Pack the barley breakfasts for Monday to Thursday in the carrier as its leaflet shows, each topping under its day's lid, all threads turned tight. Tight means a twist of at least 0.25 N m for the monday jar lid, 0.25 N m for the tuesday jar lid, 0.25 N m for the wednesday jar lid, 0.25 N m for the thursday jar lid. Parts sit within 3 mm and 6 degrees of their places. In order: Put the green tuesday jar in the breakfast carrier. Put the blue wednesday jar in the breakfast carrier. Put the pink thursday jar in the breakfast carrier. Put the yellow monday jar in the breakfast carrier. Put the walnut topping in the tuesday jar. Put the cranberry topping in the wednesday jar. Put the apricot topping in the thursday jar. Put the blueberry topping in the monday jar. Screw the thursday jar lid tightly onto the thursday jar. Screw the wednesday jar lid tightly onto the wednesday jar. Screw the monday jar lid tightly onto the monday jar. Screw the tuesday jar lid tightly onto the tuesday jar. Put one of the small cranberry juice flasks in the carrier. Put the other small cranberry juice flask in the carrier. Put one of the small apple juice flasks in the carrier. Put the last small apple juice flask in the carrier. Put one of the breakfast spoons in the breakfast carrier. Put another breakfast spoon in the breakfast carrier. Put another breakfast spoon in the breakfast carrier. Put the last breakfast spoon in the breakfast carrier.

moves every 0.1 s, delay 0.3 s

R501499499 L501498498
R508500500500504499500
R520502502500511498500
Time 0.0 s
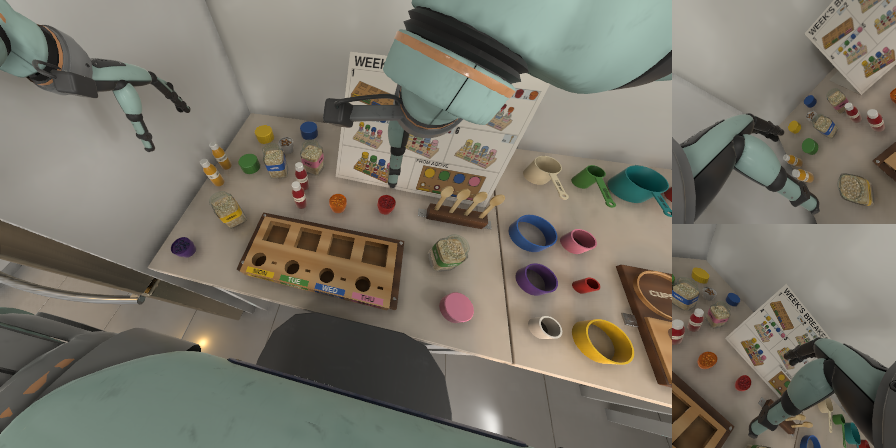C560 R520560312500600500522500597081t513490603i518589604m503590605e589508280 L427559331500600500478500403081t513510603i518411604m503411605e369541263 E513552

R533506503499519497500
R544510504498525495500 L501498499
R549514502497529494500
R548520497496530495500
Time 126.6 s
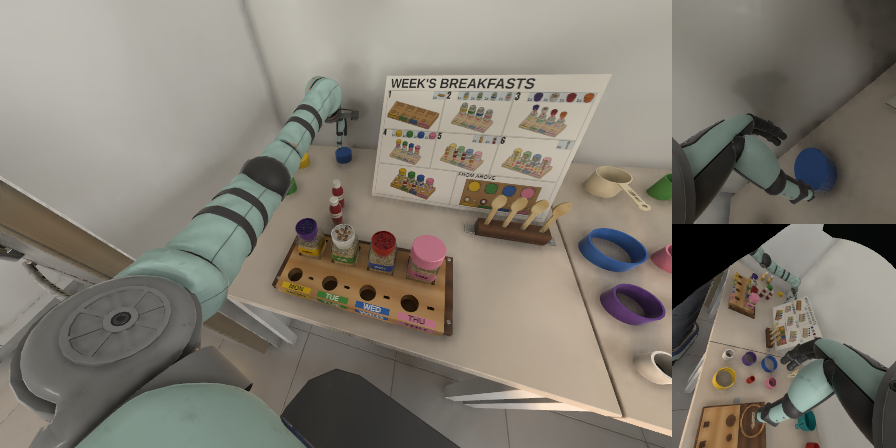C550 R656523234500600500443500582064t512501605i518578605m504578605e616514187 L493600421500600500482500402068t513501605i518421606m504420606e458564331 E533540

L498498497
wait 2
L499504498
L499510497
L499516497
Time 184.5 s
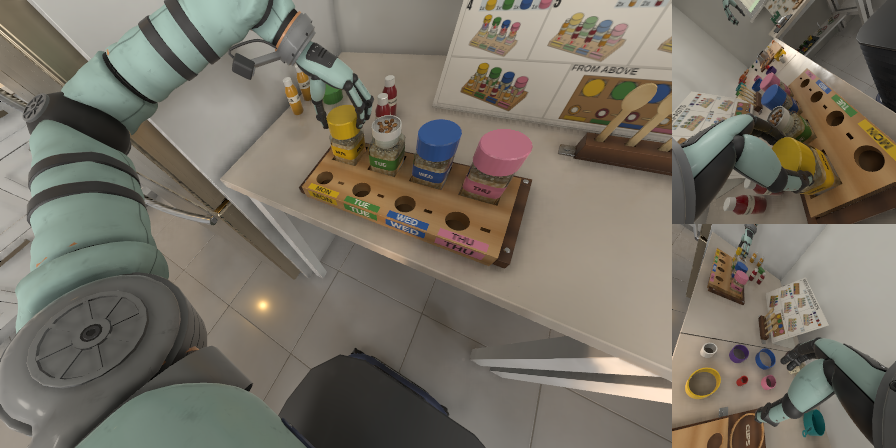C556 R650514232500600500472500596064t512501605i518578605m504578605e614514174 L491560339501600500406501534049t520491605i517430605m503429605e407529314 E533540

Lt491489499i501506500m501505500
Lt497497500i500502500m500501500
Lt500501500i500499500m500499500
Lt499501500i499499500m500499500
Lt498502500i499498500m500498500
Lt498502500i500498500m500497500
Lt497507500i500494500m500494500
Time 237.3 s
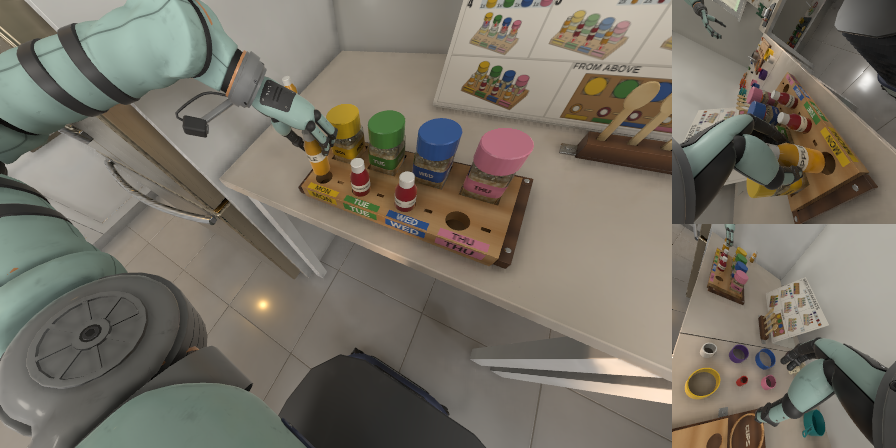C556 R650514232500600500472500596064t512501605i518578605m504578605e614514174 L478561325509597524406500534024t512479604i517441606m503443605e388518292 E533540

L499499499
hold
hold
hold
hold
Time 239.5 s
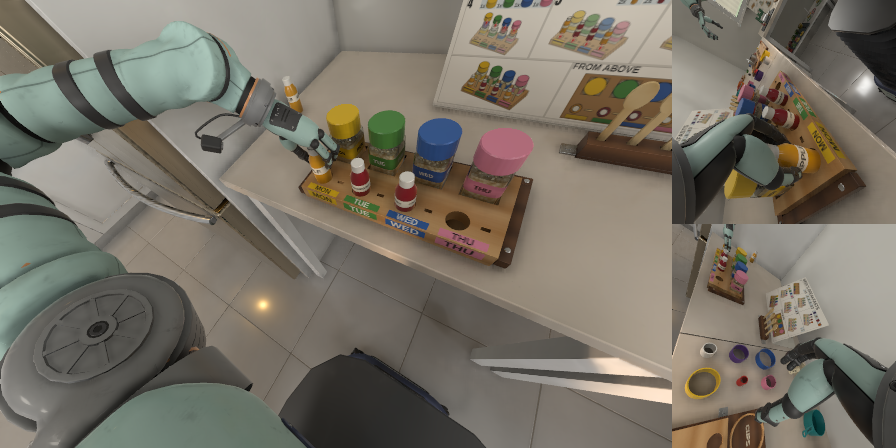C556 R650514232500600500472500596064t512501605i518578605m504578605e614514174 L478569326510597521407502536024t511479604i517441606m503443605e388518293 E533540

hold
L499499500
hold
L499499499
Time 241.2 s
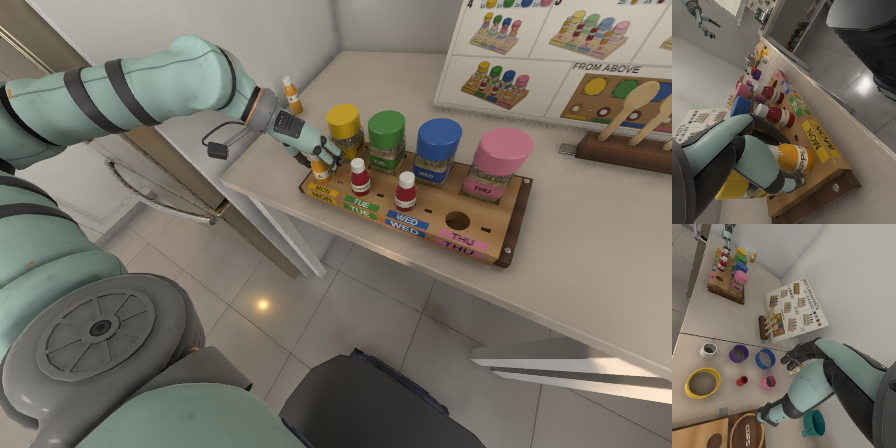C556 R650514232500600500472500596064t512501605i518578605m504578605e614514174 L478571326510597521407502536039t512487604i518434605m503435605e389519293 E533540

L500462504500495500500
L502452513500487500500
L505454526500478500500
L508464541501470500500
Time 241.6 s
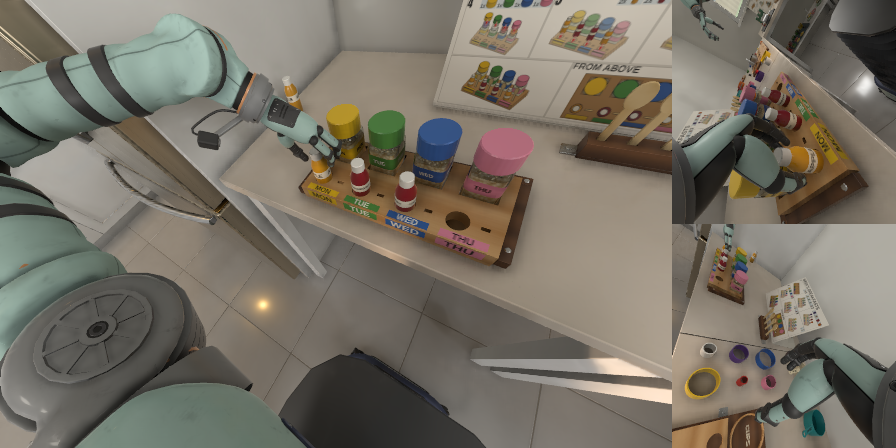C556 R650514232500600500472500596064t512501605i518578605m504578605e614514174 L478565326510597521406502535040t512487604i518434605m503434605e388518293 E533540

L510472551501466500500e523506529
L511475554501465500500e529504531
L510477555502465500500e534501530
L508479557502464500500e539502530
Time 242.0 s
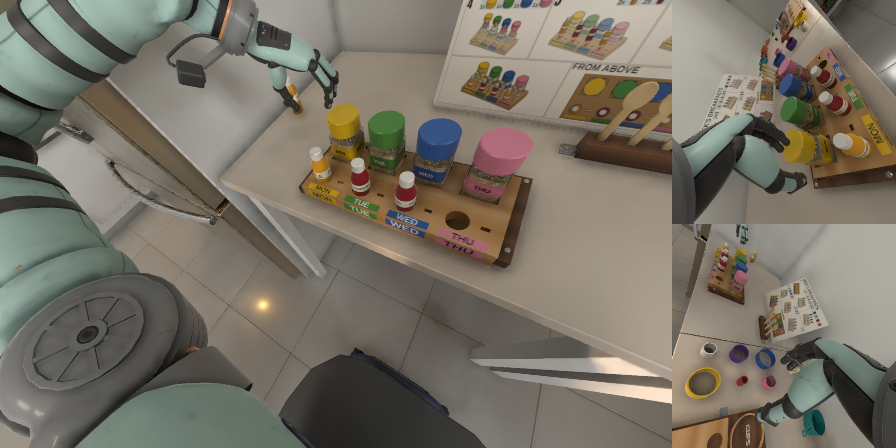C556 R650514232500600500472500596064t512501605i518578605m504578605e614514174 L480547341501597523400501498040t513487604i518434605m504434605e392519298 E533540

L503483558502465501500e540500526
L495491558502465501500
L485501555502465501500
L475512551502465501500
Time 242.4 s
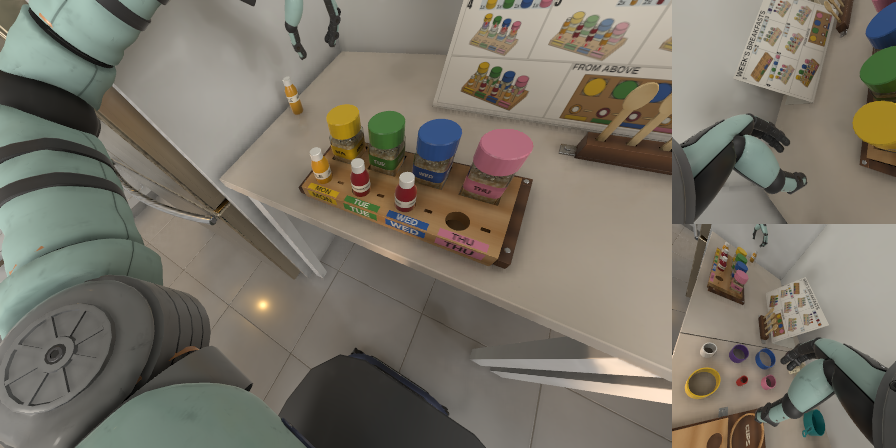C556 R650514232500600500472500596064t512501605i518578605m504578605e614514174 L484538366488597520415501447040t513487604i518434605m504434605e406520311 E533540

L466521542502464501500
L460529532502464502500
L459532524502468502500
L463530517501472501500
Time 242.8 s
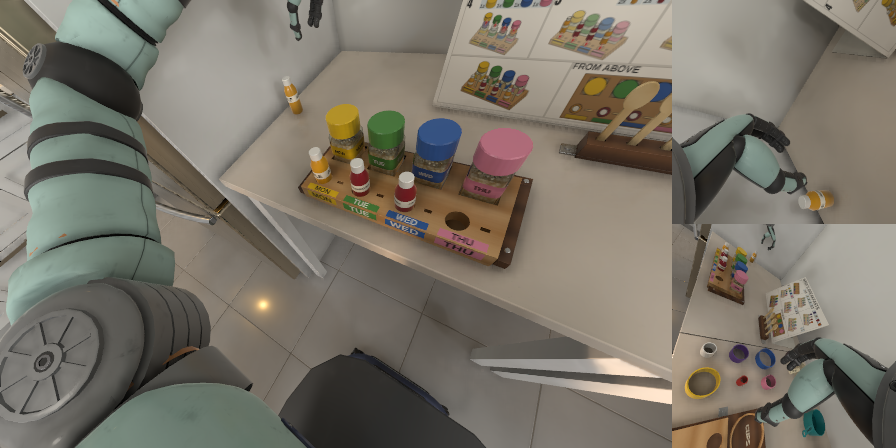C556 R650514232500600500472500596064t512501605i518578605m504578605e614514174 L475540389479597510454499411040t513487604i518434605m504434605e419520318 E533540

L471524511501478501500
L480516506501485501500
L488509503500491501500
L493504501500496501500
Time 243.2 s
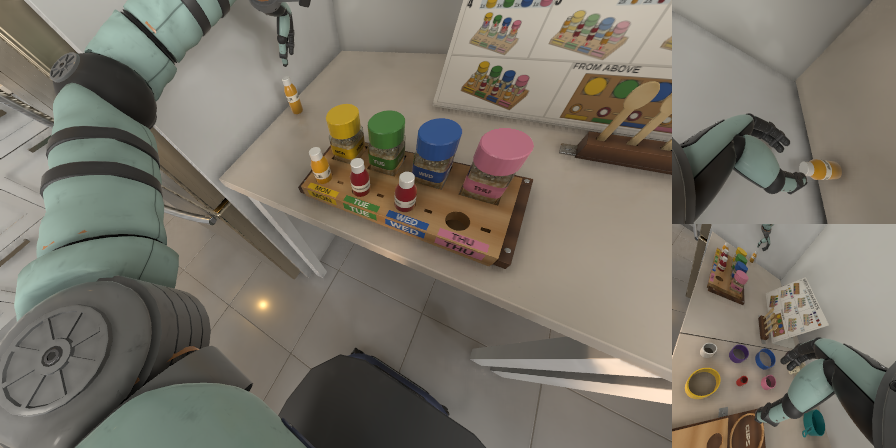C556 R650514232500600500472500596064t512501605i518578605m504578605e614514174 L459553399475597500499499400040t513487604i518434605m504434605e421524319 E533540

L497502500500498501500
hold
hold
L499498499
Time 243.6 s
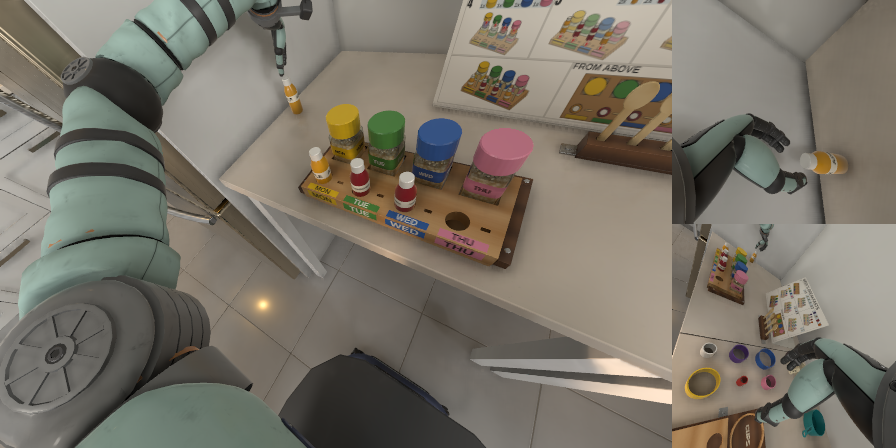C556 R650514232500600500472500596064t512501605i518578605m504578605e614514174 L455557400474597497511500401040t513487604i518434605m504434605e422525320 E533540

hold
L499502498t500503500i500497500m500497500
L498508498
L498515498i500498500
L499521499
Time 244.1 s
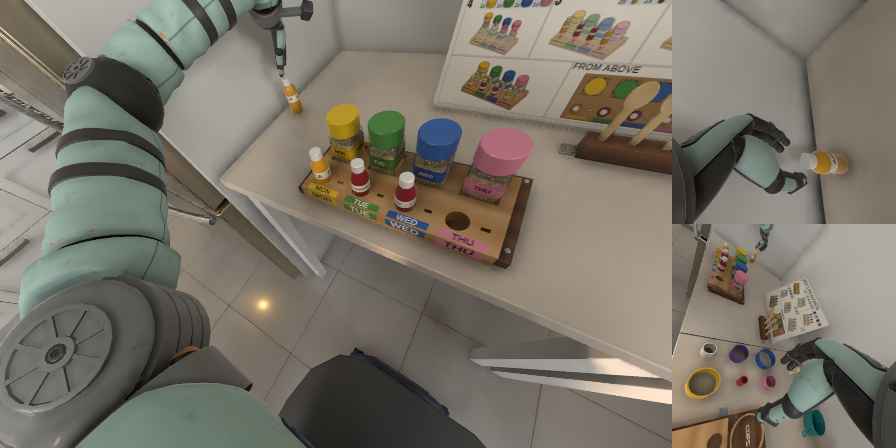C556 R650514232500600500472500596064t512501605i518578605m504578605e614514174 L455558400474597497511500401041t513487604i518434605m504434605e422525320 E533540

L499523499
L499521499
L499516499
L500510499
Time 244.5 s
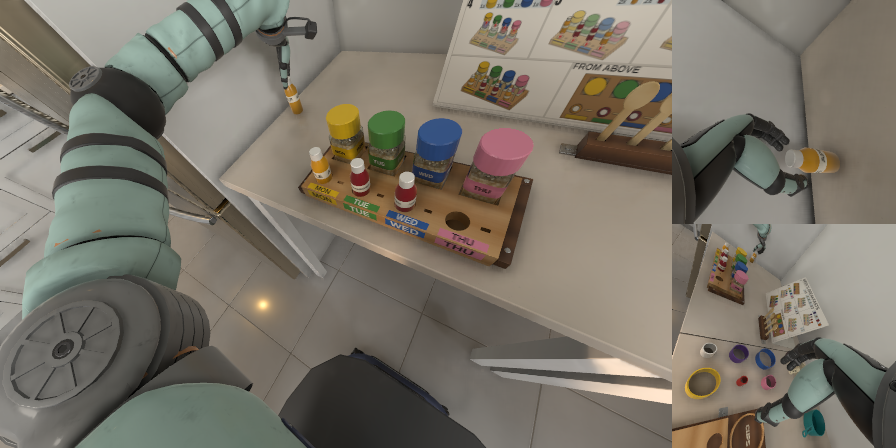C556 R650514232500600500472500596064t512501605i518578605m504578605e614514174 L454566400474596497511500401046t512490604i518432605m504432605e421528320 E533540

L500505499
hold
hold
hold
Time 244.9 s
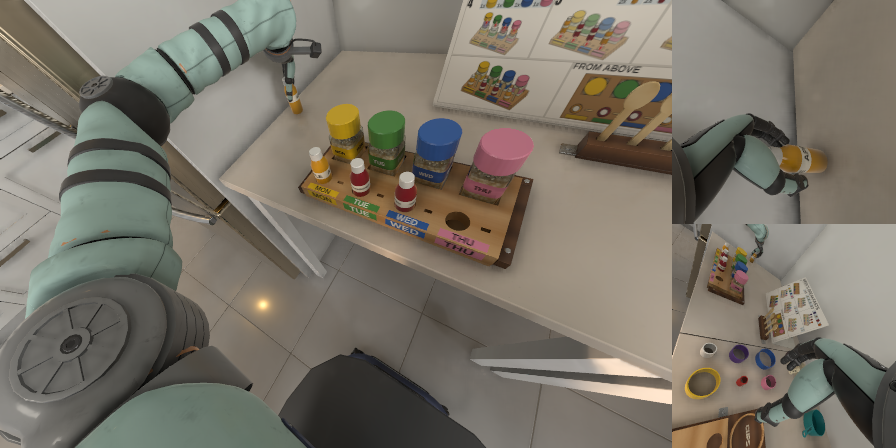C556 R650514232500600500472500596064t512501605i518578605m504578605e614514174 L454572400474596497512500401046t512490604i518432605m504432605e420530320 E533540

Lt500493500i500506500m500505500
L499499499t500488500i500511500m500511500
Lt500488500i500512500m500512500
Lt500489500i500512500m500512500
Lt500501500i500501500m500504500
Lt501493498i500505498m500499499
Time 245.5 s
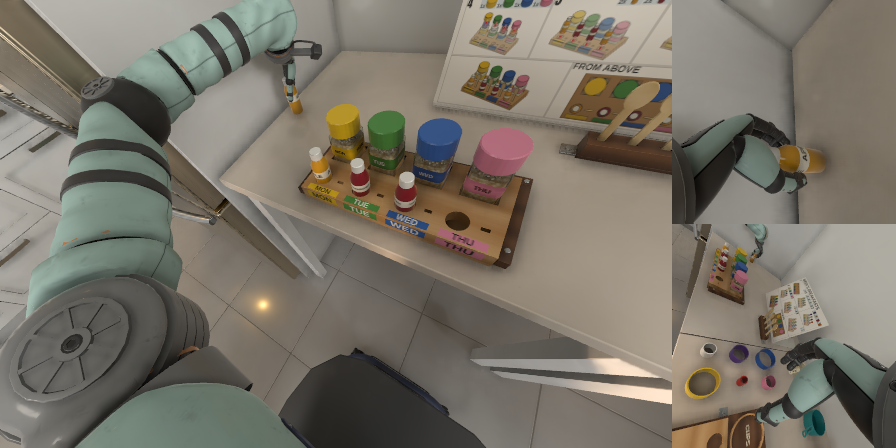C556 R650514232500600500472500596064t512501605i518578605m504578605e614514174 L454573400474597497511500401040t512487604i518435605m504434605e420531320 E533540

Lt502484496i499509497m500500498
Lt502485496i499508497
L500492497501502500500t502485497i499511498m500504499e501496500
L501481495501505500500i500512497e498492498
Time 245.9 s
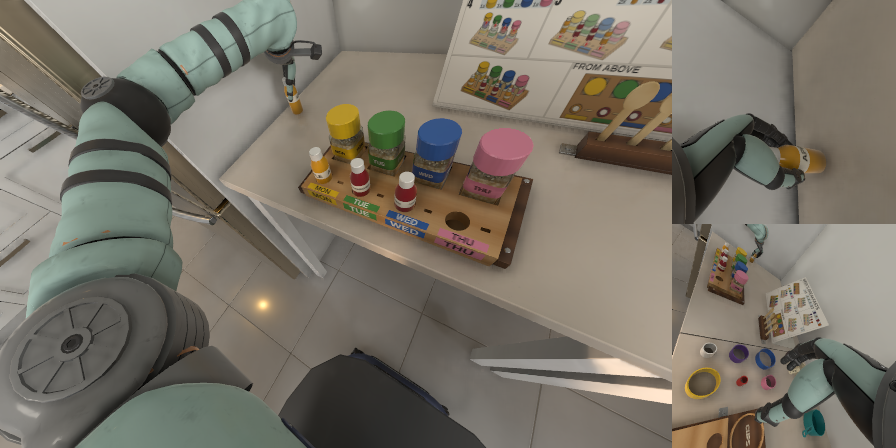C556 R650514232500600500472500596064t512501605i518578605m504578605e614514174 L454573400474597497511500401027t512483605i518441606m504444606e420531320 E533540

L506471489500511500500t501486497e495489496
L515465479500520499500t501485496i500513497m500504499
L520463471500525500500t501482495i499514496m500505499
L522465468499526500500t502480494i499515496m500505498
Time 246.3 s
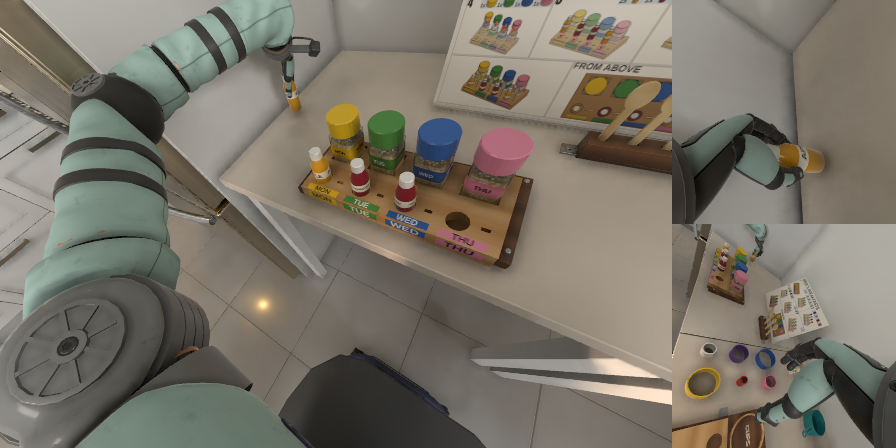C556 R650514232500600500472500596064t512501605i518578605m504578605e614513174 L455570399474597499508501400025t513480604i518441606m504443605e418529319 E533540

L523465468499527500500
L523465468499527500500
L521468470499525500500
L519471473499523499500
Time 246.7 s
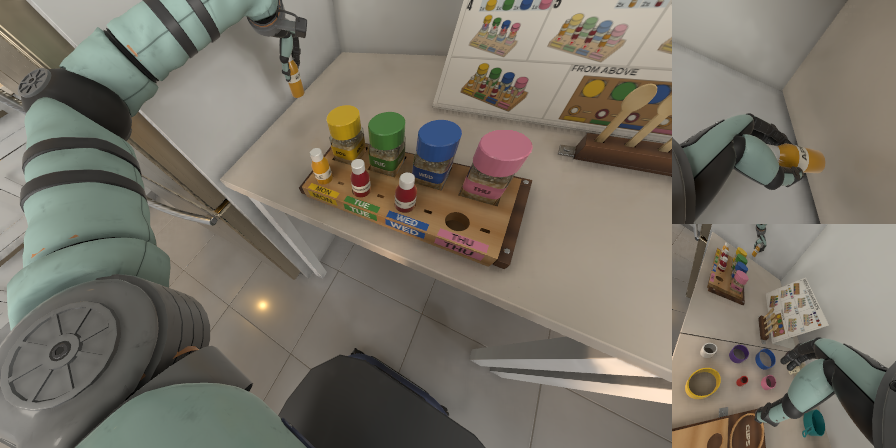C556 R650514232500600500472500596064t512501605i518578605m504578605e614514174 L463555389475596508473501404024t512480604i518442606m503444605e411524315 E533540

L515477478499518499500
L510484485500512499500
L506491491500507500500
L502496496499503500500
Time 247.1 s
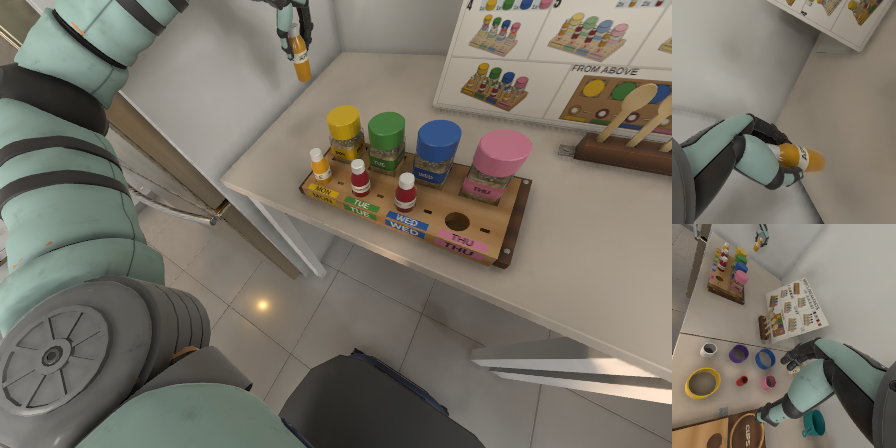C556 R650515232500600500472500596064t512501605i518578605m504578605e614514174 L473542376479596517439500421024t512479604i518441606m503444605e408520312 E533540

hold
L499498499
hold
B500497500
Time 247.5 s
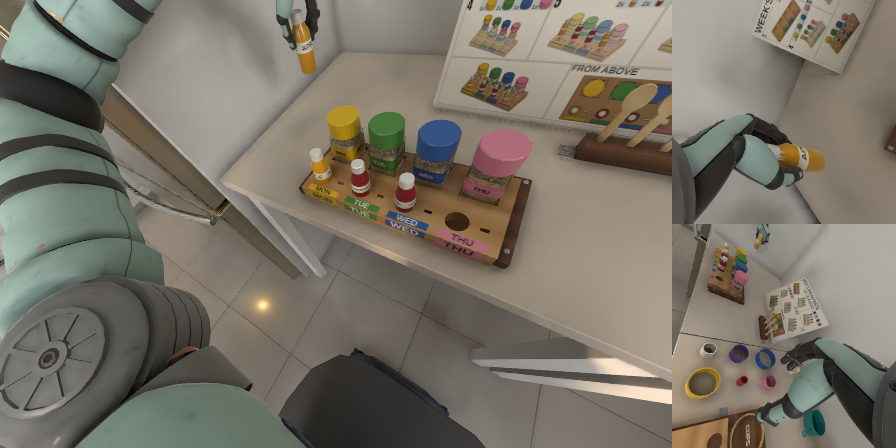C556 R650515232500600500472500596064t512501605i518578605m504578605e614514174 L476538372481596519430500429024t512479604i518441606m503444605e408519312 E533540

B500489500
B500477500
B500466501
B500456501
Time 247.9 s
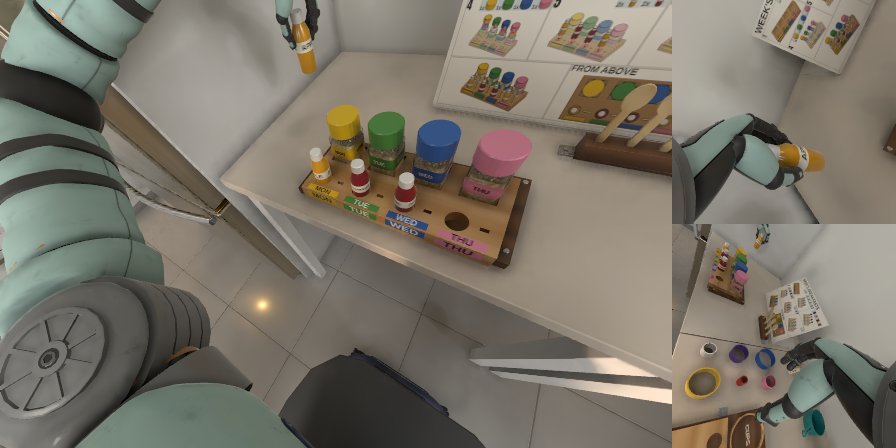C556 R650514232500600500472500596064t512501605i518578605m504578605e615514174 L476538372482597518430500429024t512479604i518441606m503444605e408519312 E533540

B500447501
B500441501
B500438501
B500438501
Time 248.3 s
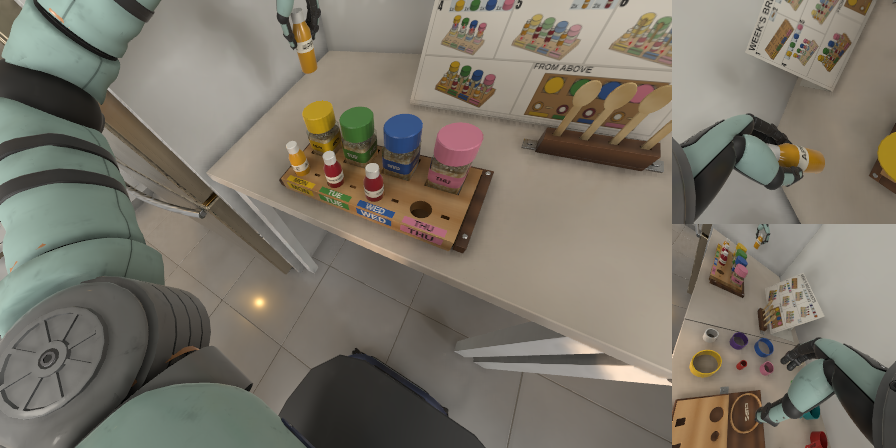C556 R651514232500600500472500596064t512501605i518578605m504578605e612514175 L477538372482597518430500429024t512479604i518441606m503444605e406519313 E533540

B500439501
B501442501
B501448501
B500456501
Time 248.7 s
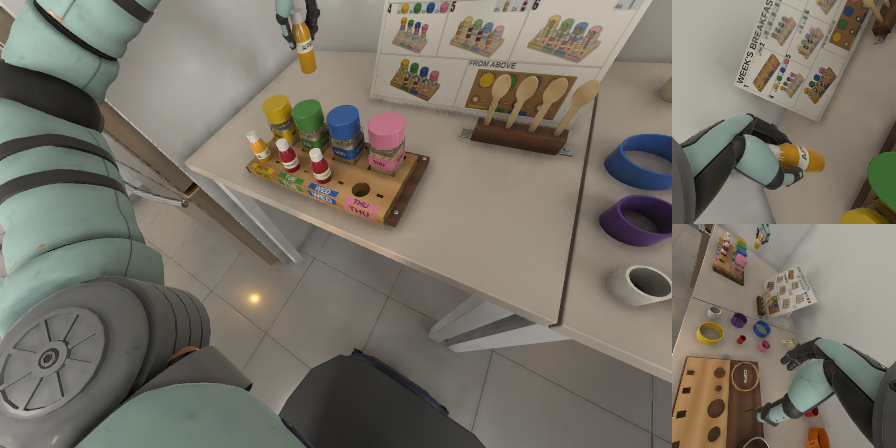C556 R650515232500600500472500596064t512501605i518578605m504578605e611514176 L476537372482597519430500429024t512479604i518441606m503444605e405519314 E533540

B500467500
B500478500
B500490500
Lt504481494i498516495m500504499
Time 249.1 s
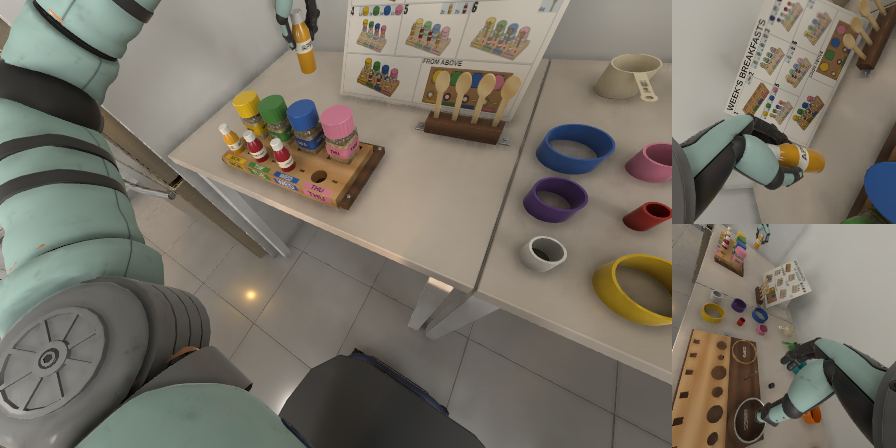C556 R650515232500600500472499596064t512501605i518578605m504578605e611514175 L476537372481596519430500429024t512479604i518441606m503444605e405519313 E533540

hold
hold
hold
hold
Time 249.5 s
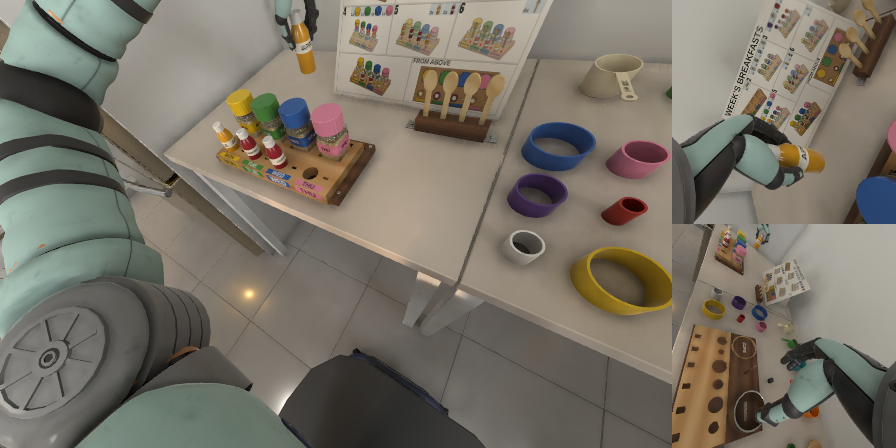C556 R650514233500600500472500596064t512501605i518578605m504578605e614514174 L476538372482597518430500429024t513479604i518441606m503444605e408519312 E533540

Lt501481494
hold
hold
hold
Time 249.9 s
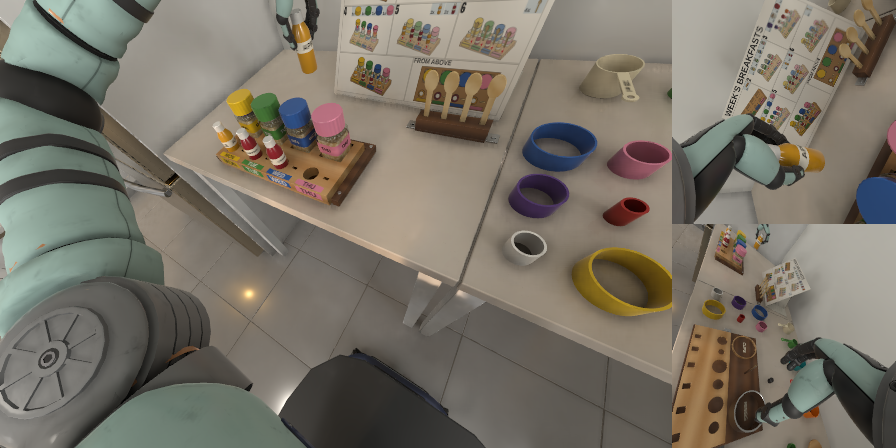C556 R650515232500600500472500596064t512501605i518578605m504578605e614514174 L476537372481597519430500429024t514480604i517441605m503444605e408519312 E533540

L495496485500506500500t500481494
L491493470500514500500
L487491455500520500500
L485494445500525500500
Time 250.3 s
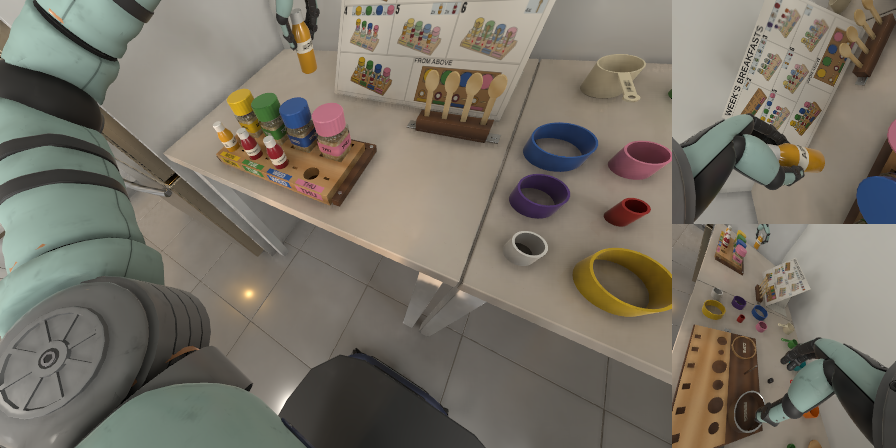C556 R650515232500600500472500596064t512501605i518578605m504578605e614514174 L476537371482597519429500430024t514480604i517441605m503444605e408519312 E533540

L487501442499527500500
L491511444498527500500
L497527453499527500500
L502541464499527500500
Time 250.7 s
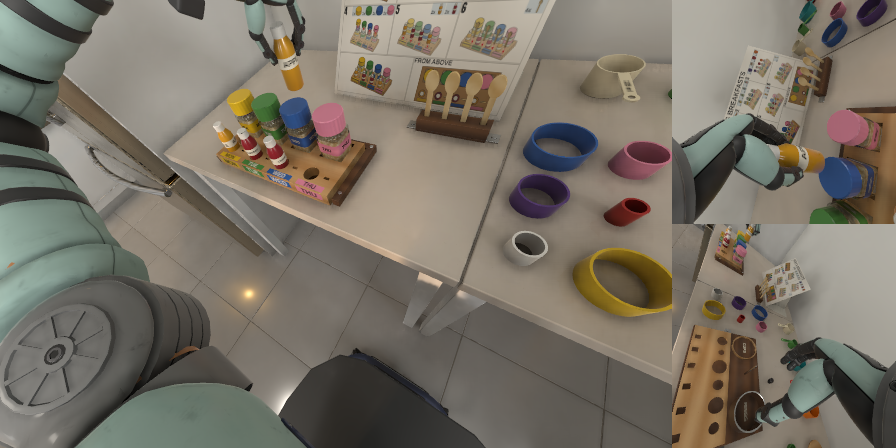C556 R650514232500600500472500596064t512501605i518578605m504578605e614514174 L471535351489596525410501457024t513480604i517441605m503444605e395518301 E533540

L503543477498523500500
L501538487498519500500
L500529494499514500500
L499519497500509500500t500481494m501504499
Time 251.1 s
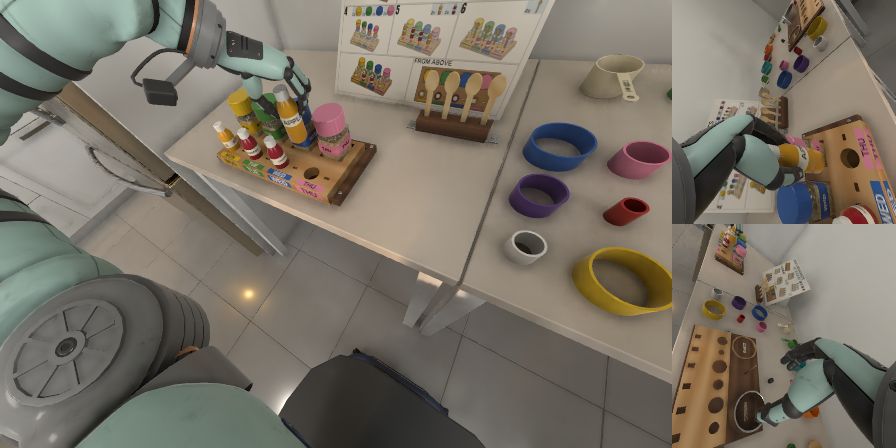C556 R650515233500600500472500596064t512501605i518578605m504578605e614514174 L471549333499596527400500495024t512480604i517441605m503444605e385517288 E533540

L499510498500506500500
L499505499
L499501500499501500500
hold
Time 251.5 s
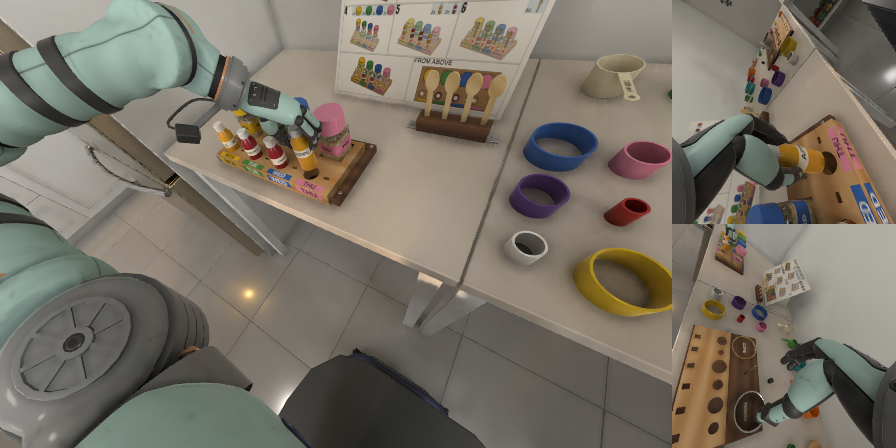C556 R650515232500600500472500596064t512501605i518578605m504578605e614514174 L472561330504596526401500514024t512479604i517441605m503444605e385517287 E533540

L499499499
Lt502484496i500514496m500503499
Lt502487497i500512497m500502499
hold
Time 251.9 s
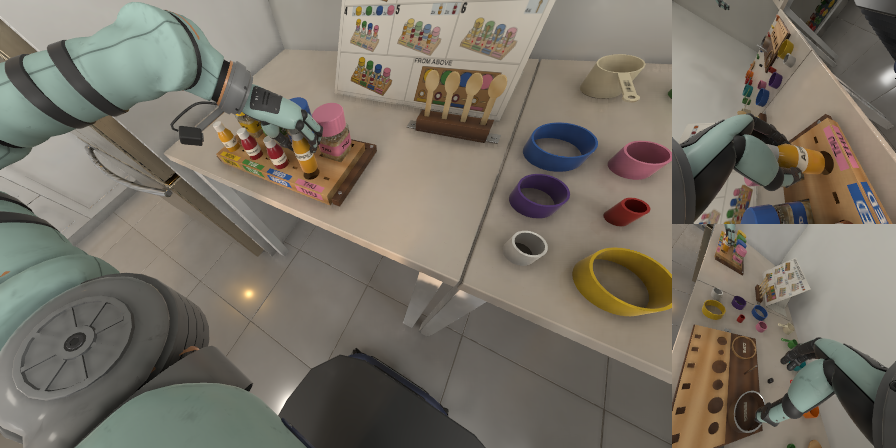C556 R650515232500600500472500596064t512501605i518578605m504578605e614514174 L471563331504597525401500516024t511479604i517441605m504443605e385517287 E533540

hold
L498500499499500498500
L497502498499500497500
L497502499499500498500
L498502499
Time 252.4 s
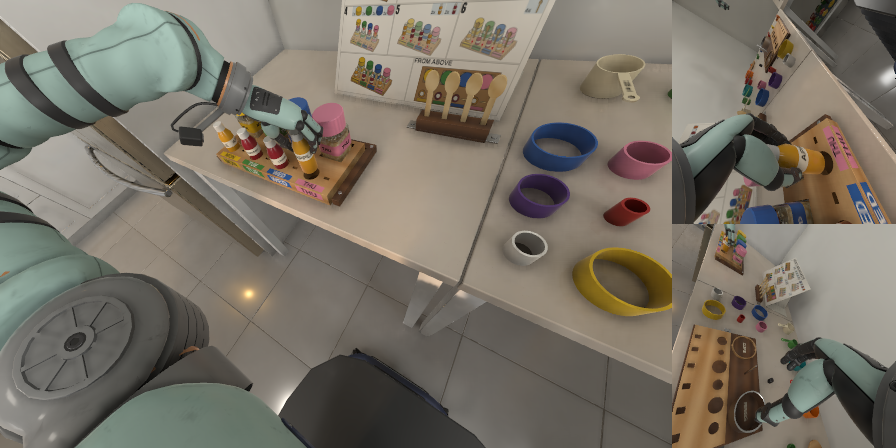C556 R650515232500600500472500596064t512501605i518578605m504578605e614514174 L471563330504597525401500516025t511480604i517441606m503443605e385517287 E533540

L499504499
L499506499
L499507499
L499508499
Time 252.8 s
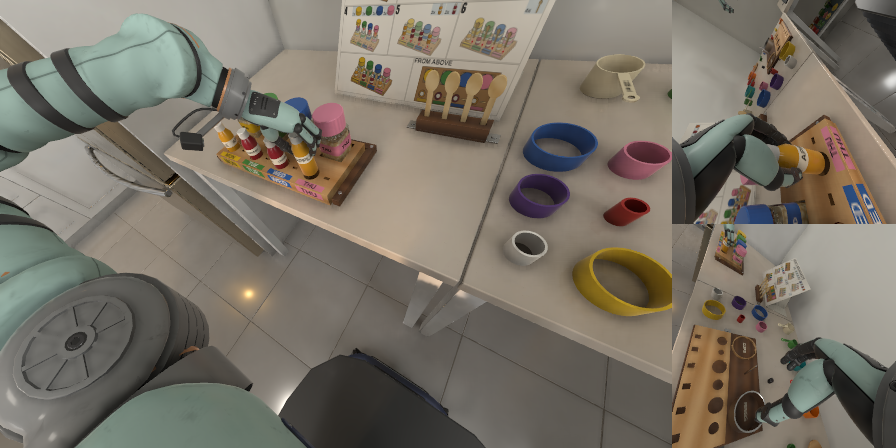C556 R650515232500600500472500596064t512501605i518578605m504578605e614514174 L471564330507597524401503516025t511480604i517441606m503443605e384517286 E533540

L499509499
L500509499
L500507499
L499504499
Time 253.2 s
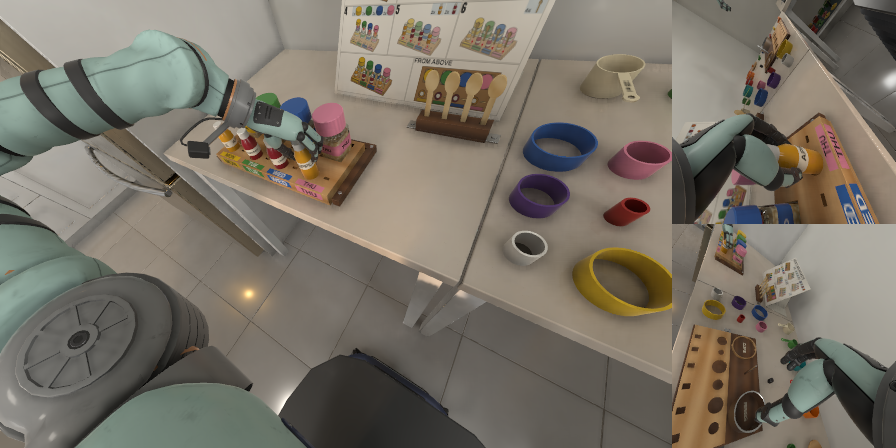C556 R650515232500600500472500596064t512501605i518578605m504578605e614514174 L471568330507597524401503516025t511480604i517441606m503443605e384517286 E533540

hold
hold
L499499500t502490498i500509498m500502500
Lt501496500i500503500m500501500
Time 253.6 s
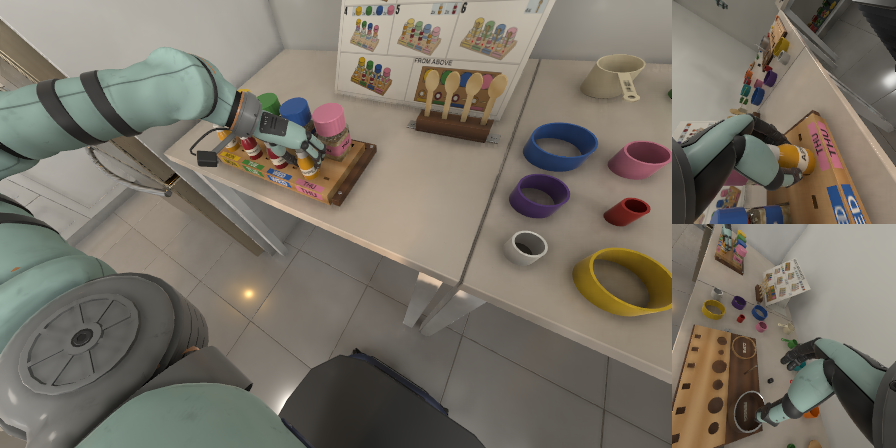C556 R650515232500600500472500596064t512501605i518578605m504578605e614514174 L471572330507597524401503516025t511480604i517442606m503443605e384518287 E533540

Lt500501500i500499500m500499500
Lt500501500i500499500
Lt500502500i500498500m500498500
Lt500502500i500498500m500497500
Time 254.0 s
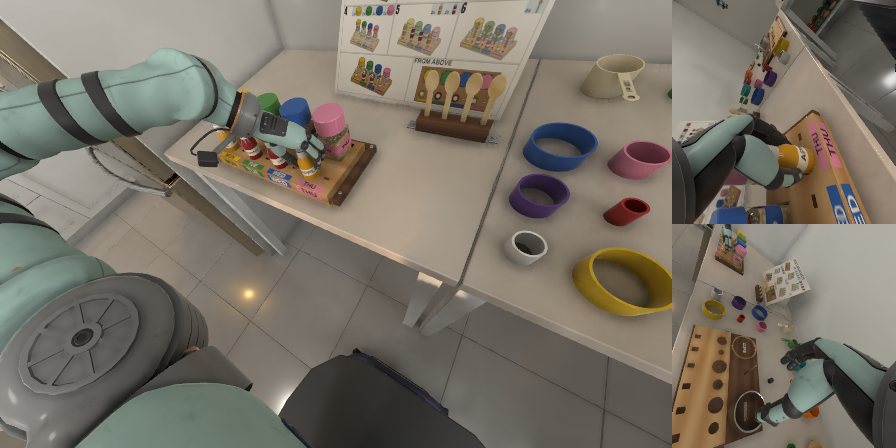C556 R650515232500600500472500596064t512501605i518578605m504578605e614514174 L471572330507597524401503516026t511481604i517441606m503443605e384518287 E533540

Lt500506500i500494500m500493500
Lt501505500
Li500497500
Lt502501500
L499496499t501500500
